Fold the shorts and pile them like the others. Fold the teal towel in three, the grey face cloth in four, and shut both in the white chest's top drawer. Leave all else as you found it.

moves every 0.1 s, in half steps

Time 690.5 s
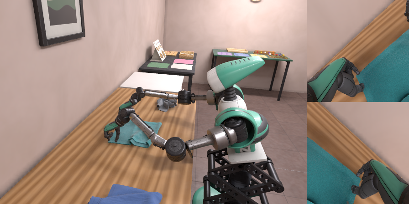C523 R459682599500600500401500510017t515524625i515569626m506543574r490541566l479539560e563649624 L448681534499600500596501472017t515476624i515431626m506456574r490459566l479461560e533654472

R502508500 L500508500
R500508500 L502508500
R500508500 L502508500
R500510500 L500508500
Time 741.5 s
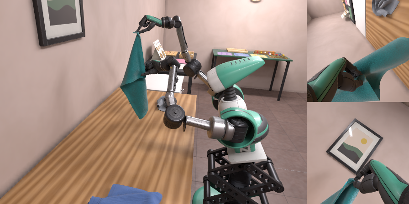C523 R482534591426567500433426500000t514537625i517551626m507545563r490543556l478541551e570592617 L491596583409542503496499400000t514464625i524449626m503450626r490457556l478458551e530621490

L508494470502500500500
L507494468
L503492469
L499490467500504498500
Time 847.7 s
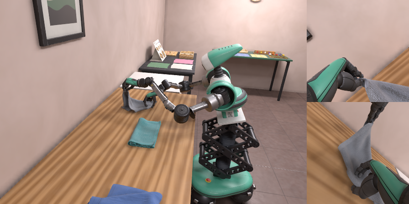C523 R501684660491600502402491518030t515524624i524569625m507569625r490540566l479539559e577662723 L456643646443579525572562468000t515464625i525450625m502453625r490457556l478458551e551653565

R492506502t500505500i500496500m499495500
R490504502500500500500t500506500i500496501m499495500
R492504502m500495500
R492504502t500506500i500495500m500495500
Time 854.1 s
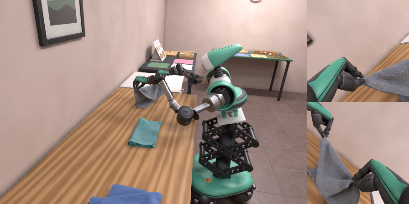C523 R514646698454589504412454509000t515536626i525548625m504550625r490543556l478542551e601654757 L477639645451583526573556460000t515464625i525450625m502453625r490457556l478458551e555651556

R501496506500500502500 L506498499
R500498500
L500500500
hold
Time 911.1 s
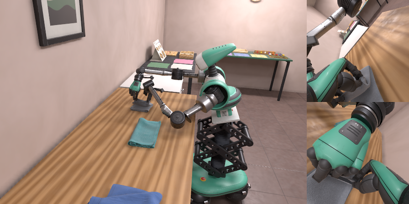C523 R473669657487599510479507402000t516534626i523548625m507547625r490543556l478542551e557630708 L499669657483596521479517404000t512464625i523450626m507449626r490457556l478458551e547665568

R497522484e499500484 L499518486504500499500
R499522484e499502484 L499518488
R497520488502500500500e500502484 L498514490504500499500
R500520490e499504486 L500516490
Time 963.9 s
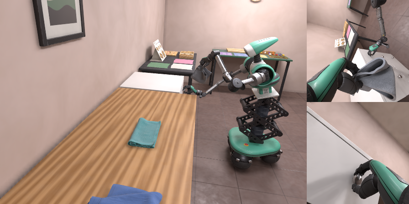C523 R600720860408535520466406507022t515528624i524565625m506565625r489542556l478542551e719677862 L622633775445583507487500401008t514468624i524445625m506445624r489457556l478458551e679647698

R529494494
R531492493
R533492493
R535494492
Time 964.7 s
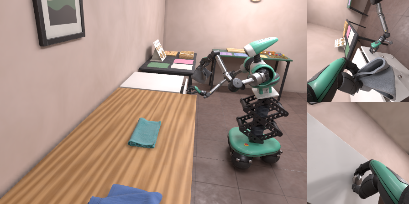C523 R612721857408535520466406507021t515528624i524564625m506564624r489542556l478542551e728678872 L622633775445583507487500401008t514468624i524445625m506445624r489457556l478458551e679647698

R543492491
R543492491
R543492491
R543492491
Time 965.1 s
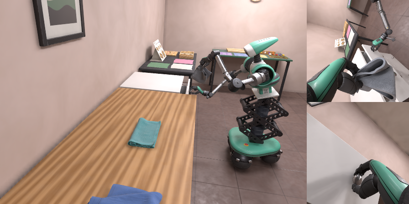C523 R618721856408535519466406507021t515528624i524564625m506564624r489542556l478542551e733678877 L622633775445583507487500401008t514468624i524445625m506445624r489457556l478458551e679647698

R543492491
R543492491500502502500
R543492491
R543494491
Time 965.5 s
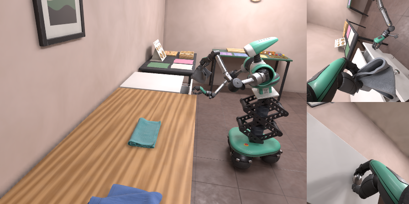C523 R627721854409535520466406507021t515528624i524564625m506564624r489542556l478542551e737678880 L622633775445583507487500401008t514468624i524445625m506445624r489457556l478458551e679647698

R543494491
R543494491
R541492489
R539492489
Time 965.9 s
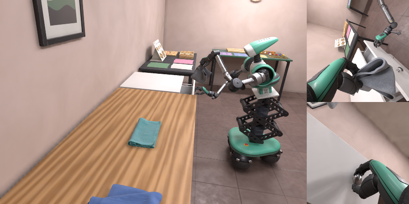C523 R633721853409535520466406507021t515528624i524564625m506564624r489542556l478542551e741678883 L622633775445583507487500401008t514468624i524445625m506445624r489457556l478458551e679647698

R537494490
R537494492
R535494492
R531494491
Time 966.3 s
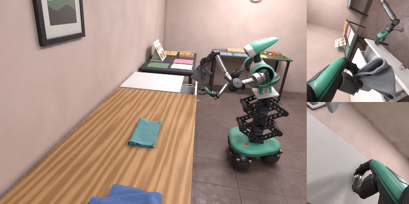C523 R640721851409535520466406507021t515528624i524564625m506564624r489542556l478542551e745678884 L622633775445583507487500401008t514468624i524445625m506445624r489457556l478458551e679647698

R527494492
R527494492
R525494492
R521494493
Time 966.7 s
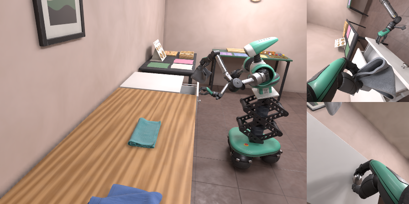C523 R643721851409535520466406507021t515528624i524564625m506564624r489542556l478542551e747677886 L622633775445583507487500401008t514468624i524445625m506445624r489457556l478458551e679647698

R517494494
R513494495
hold
hold
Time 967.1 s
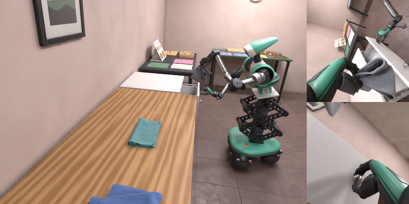C523 R645721850409535520466406507021t515528624i524564625m506564624r489542556l478542551e748677886 L622633775445583507487500401008t514468624i524445625m506445624r489457556l478458551e679647698

hold
R505494497
R502494498 B498500500
R496494499 B495500500
R490492500 B492500500
R486492501 B490500500
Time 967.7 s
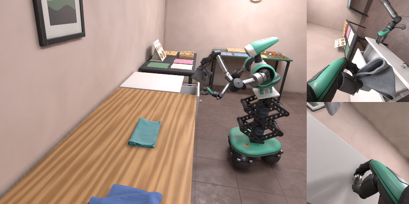C523 R645721850409535520466406507021t515528624i524564625m506564624r489542556l478542551e749678885 L624633775445583507487500401008t514468624i524445625m506445624r489457556l478458551e680647698

R482492502 B488500500
R478492503 B486500500
R476492503 B484500500
R476492503 B484500500
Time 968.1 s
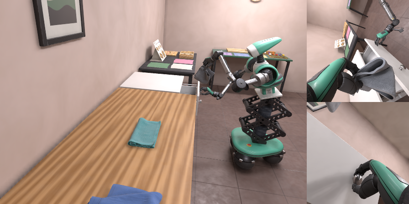C523 R645721850409535520466406507021t515528624i524564625m506564624r489542556l478542551e751678882 L629633774445583507487500401008t514468624i524445625m506445624r489457556l478458551e686647697

R476492503 B484500500
R476494503 B485500500
R478494503 B486500500
R482492502 B488500500
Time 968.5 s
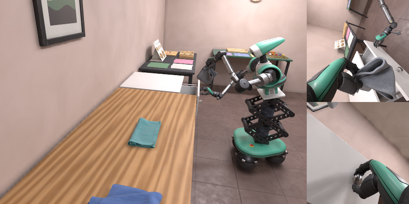C523 R646721850409535520466406507021t515528623i524564625m506564624r489542556l478542551e754679879 L636633772445583507487500401008t514468624i524445625m506445624r489457556l478458551e692647695

R486494501 B490500500
R492494500 B493500500
R498494498 B496500500
hold
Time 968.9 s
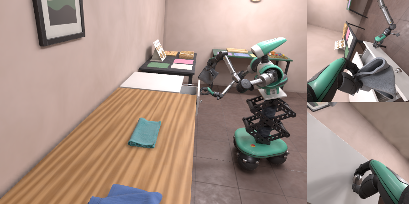C523 R646721850409535520466406507021t515528623i524564625m506564624r489542556l478542551e756679877 L638633772445583507487500401008t514468624i524445625m506445624r489457556l478458551e695647695

hold
R503492497
hold
hold
R504498499500500500500
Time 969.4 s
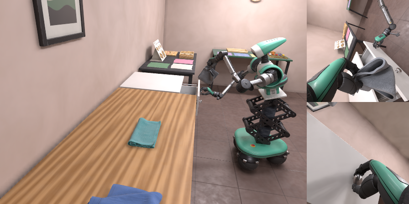C523 R646721850409535520466406507020t515528623i524563625m506563624r489542556l478542551e756679877 L638633772445583507487500401008t514468624i524445625m506445624r489457556l478458551e695647695

R508498498500500502500
R512496497
R518496496
R523496495
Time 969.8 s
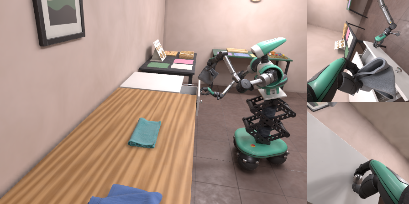C523 R647721850409535520465406507019t515529623i524564625m506563624r489542556l478542551e757679878 L638633772445583507487500401008t514468624i524445625m506445624r489457556l478458551e695647695

R529496494
R531496493
R533496491
R535496490
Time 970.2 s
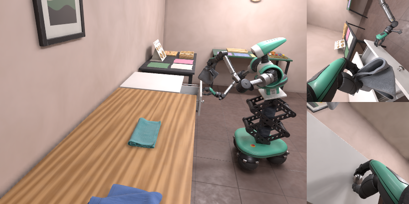C523 R652721849409535520465406507019t515529623i524564625m506563624r489542556l478542551e759679879 L638633772445583507487500401008t514468624i524445625m506445624r489457556l478458551e695647695

R539496489
R539496491
R539496489
R537496490
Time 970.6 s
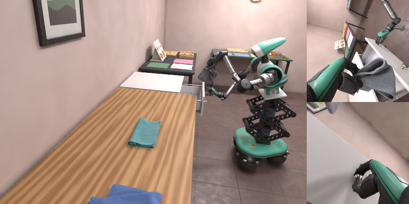C523 R659721848409535520465406507019t515529623i524564625m506563624r489542556l478542551e763678881 L638633772445583507487500401008t514468624i524445625m506445624r489457556l478458551e695647695

R539496489
R539496489
R539496489
R539496489
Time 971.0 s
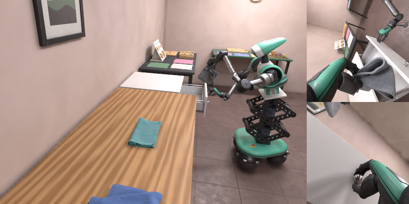C523 R664721846409535520465406507019t515529623i524564625m506563624r489542556l478542551e766678883 L638633772445583507487500401008t514468624i524445625m506445624r489457556l478458551e695647695

R537496490
R537496490
R535496490
R533496491
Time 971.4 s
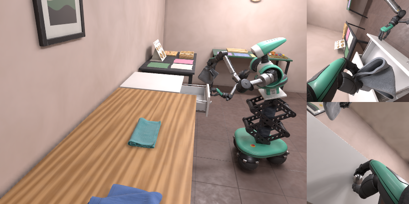C523 R671721845409535520465406507019t515529623i524564625m506563624r489542556l478542551e769678884 L638633772445583507487500401008t514468624i524445625m506445624r489457556l478458551e695647695

R531496491
R529496492
R527496492
R525496491
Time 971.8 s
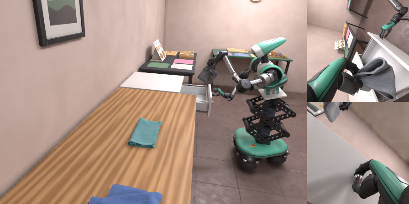C523 R675721844409535520465406507019t515529623i524564625m506563624r489542556l478542551e772678885 L638633772445583507487500401008t514468624i524445625m506445624r489457556l478458551e695647695

R523496491
R519496492
hold
R509496496
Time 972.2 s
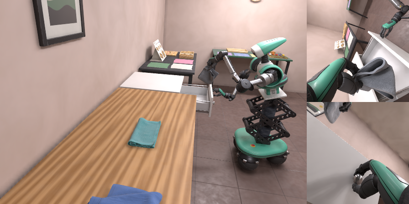C523 R677721844409535520466406507019t515529623i524564625m506563624r489542556l478542551e773677885 L638633772445583507487500401008t514468624i524445625m506445624r489457556l478458551e695647695

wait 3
R507496494
R513496493501500504500
R517496492501498506500
R519496492
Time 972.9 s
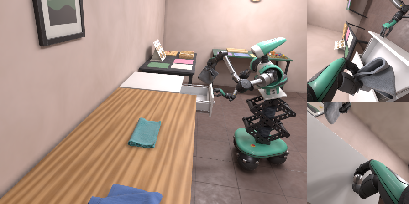C523 R678721843408534520467406507019t515529623i524564625m506563624r489542556l478542551e773678885 L638633772445583507487500401008t514468624i524445625m506445624r489457556l478458551e695647695

R519496494
R519496494
R519496492500500502500
R519496492
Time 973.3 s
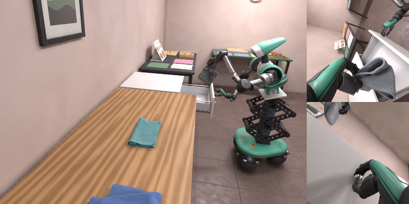C523 R681721843408534520467406507019t515529623i524564625m506563624r489542556l478542551e774677886 L638633772445583507487500401008t514468624i524445625m506445624r489457556l478458551e695647695

R519496492
R519496492
R519496492
R519496492
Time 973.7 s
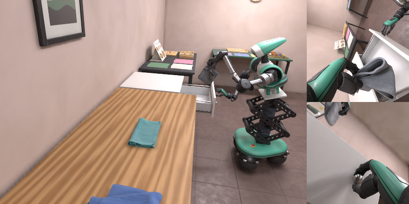C523 R683721842408534520467406507019t515529623i524564625m506563624r489542556l478542551e776677886 L638633772445583507487500401008t514468624i524445625m506445624r489457556l478458551e695647695

R519496492
R519496492
R519496492
R521496491
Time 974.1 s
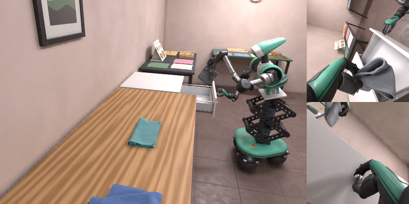C523 R685721842408534520467406507019t515529623i524564625m506563624r489542556l478542551e777677886 L638633772445583507487500401008t514468624i524445625m506445624r489457556l478458551e695647695

R521496491
R519498492
R519498492
R519498492500500500500
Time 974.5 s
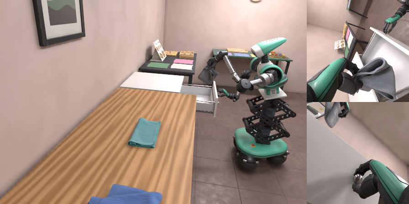C523 R688721841408534520467406507019t515530623i524564625m506563624r489542556l478542551e778677886 L638633772445583507487500401008t514468624i524445625m506445624r489457556l478458551e695647695

R521496491
R519498492
R519498492
R519498492
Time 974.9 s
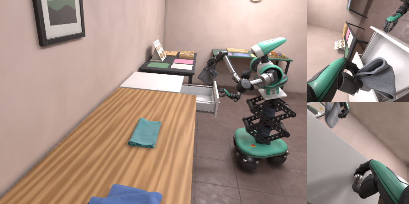C523 R690721841409535521466406508019t515530623i524564625m506563624r489542556l478542551e779677887 L638633772445583507487500401008t514468624i524445625m506445624r489457556l478458551e695647695

R519498492500498502500
R519498492
R519498492
R519498492
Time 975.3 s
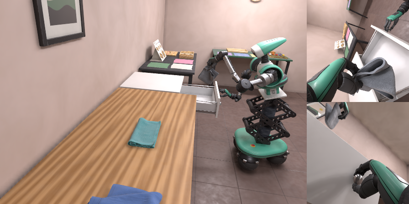C523 R693721840408535520466406508019t515530623i524564625m506563624r489542556l478542551e780677887 L638633772445583507487500401008t514468624i524445625m506445624r489457556l478458551e695647695

R519498492
R519498492
R521498491
R521498491
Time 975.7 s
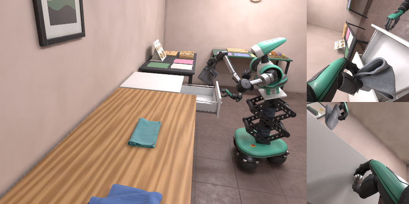C523 R696721840408535520466406508019t515530623i524564625m506563624r489542556l478542551e781676887 L638633772445583507487500401008t514468624i524445625m506445624r489457556l478458551e695647695

R519498492
R519498492
R519498492
R519498492
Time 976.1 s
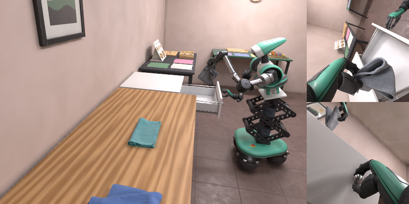C523 R698721839408535520466406508019t515530623i524564625m506563624r489542556l478542551e782676887 L638633772445583507487500401008t514468624i524445625m506445624r489457556l478458551e695647695

R519498492
R519498492
R519498492
R519498492
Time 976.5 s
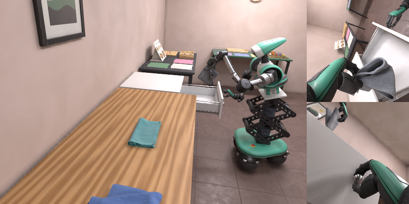C523 R700721839408535520466406508019t515530623i524564625m506563624r489542556l478542551e783676887 L638633772445583507487500401008t514468624i524445625m506445624r489457556l478458551e695647695

R519498492
R521498491
R521498491
R519498492
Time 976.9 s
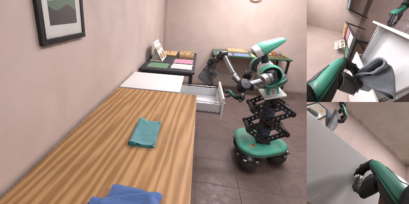C523 R703721838408535520466406508019t515530623i524564625m506563624r489542556l478542551e784676888 L638633772445583507487500401008t514468624i524445625m506445624r489457556l478458551e695647695

R517498492
hold
hold
hold
R502498500500500500500
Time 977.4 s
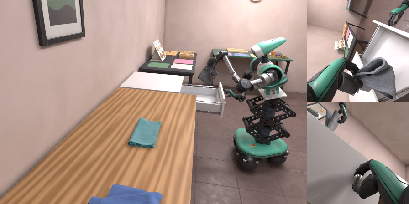C523 R704721838408535520466406508019t515530623i524564625m506563624r489542556l478542551e784676888 L638633772445583507487500401008t514468624i524445625m506445624r489457556l478458551e695647695

hold
hold
hold
R500498500500500500500
hold
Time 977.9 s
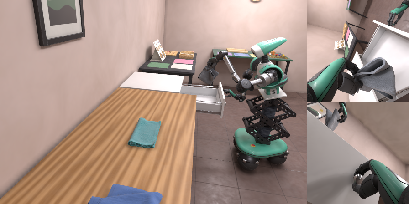C523 R704721838409536520465407508017t515530623i524563625m506563623r489542556l478542551e785676888 L638633772445583507487500401008t514468624i524445625m506445624r489457556l478458551e695647695

R502498500
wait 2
Rt502518494i498490497m500493497
Rt500502500i500499500m500499500
Rt500499500i500501500m500501500
Rt500499500i500501500m500502500
Rt500499500i500501500m500502500
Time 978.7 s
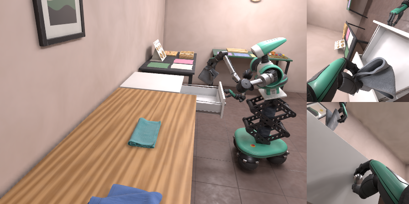C523 R704721838409536520465407508022t515528624i525565625m506565624r489542556l478542551e785676888 L638633772445583507487500401008t514468624i524445625m506445624r489457556l478458551e695647695

Rt500498500i500502500m500502500
Rt500492500i499509500m500509501r500498502l500499501
Rt500486500i499514499m500517500r500498506l501498505
R500500500t500489501i499511500m500514501l500499503
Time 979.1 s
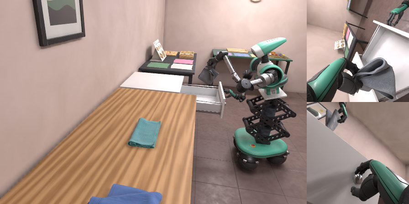C523 R704721838409535520465407508044t515517624i524575625m506578624r490540560l478540554e785676888 L638633772445583507487500401008t514468624i524445625m506445624r489457556l478458551e695647695

Ri500508500m500506500l501498504
Ri500506501m500500501r500500502l501498503
Ri500506501r500500502
Ri500506501r500500502l501500502
Ri500507500r500500502
Ri501507500r500500502
Ri501507500l500501501
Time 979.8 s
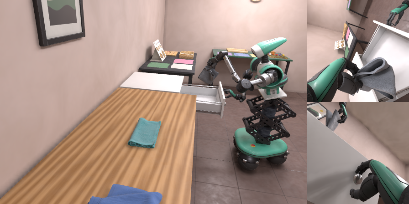C523 R705721838409535520466406508050t515514625i523578625m506580625r490540566l479539559e785676888 L638633772445583507487500401008t514468624i524445625m506445624r489457556l478458551e695647695

Ri501507501
hold
Ri501507501
Ri501508500
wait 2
R506496501500500502500i501508500
R517496502501498504500
R520496508501498504500i500504500
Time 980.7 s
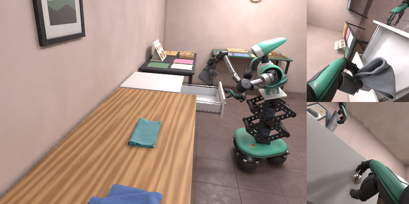C523 R706721838408534520467406507054t515514625i524585625m506580625r490540566l479539559e785676888 L638633772445583507487500401008t514468624i524445625m506445624r489457556l478458551e695647695

R515496513i499496500
R512496518i499494500
R513498522
R513498524i500497500
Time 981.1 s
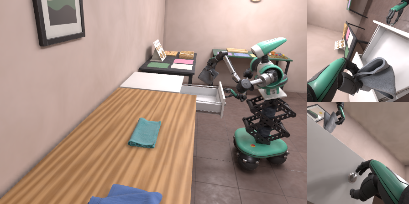C523 R708720841408533519468406507052t515514625i524581625m506580625r490540566l479539559e787673890 L638633772445583507487500401008t514468624i524445625m506445624r489457556l478458551e695647695

R511496524
R508496525
R505498523
R503498516
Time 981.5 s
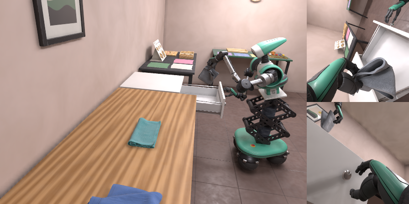C523 R711720847408533519468406507051t515514625i524579625m506580625r490540566l479539559e789670892 L638633772445583507487500401008t514468624i524445625m506445624r489457556l478458551e695647695

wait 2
R500500500
hold
L502500510500500498500
L506502525499502496500
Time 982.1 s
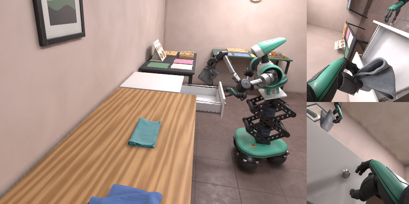C523 R711720847408533519468406507051t515514625i524579625m506580625r490540566l479539559e789669892 L638633772445583507487500401008t514468624i524445625m506445624r489457556l478458551e695647695

L511502539499502494500
L512504545498504492500
L512506546498504492500
L510508547498504492500
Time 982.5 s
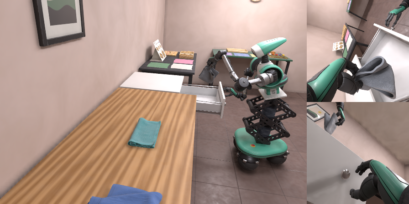C523 R711720847408533520468406507051t515514625i524579625m506580625r490540566l479539559e789669892 L640634781450586507485500401008t514468624i524445625m506445624r489457556l478458551e692646701

L510510547498502492500
L513512548500504490500
L513514550500504490500
L511512551500504490500
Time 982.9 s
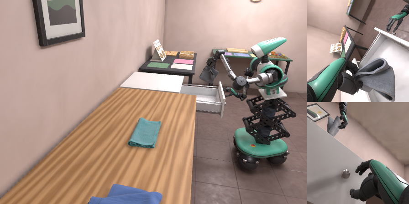C523 R711720847408533520468406507051t515514625i524579625m506580625r490540566l479539559e789669892 L643637790456589508482500402008t514468624i524445625m506444624r489457556l478458551e690645709

L511514551498502490500
L511516551498502490500
L514520552498502490500
L514524554498502490500
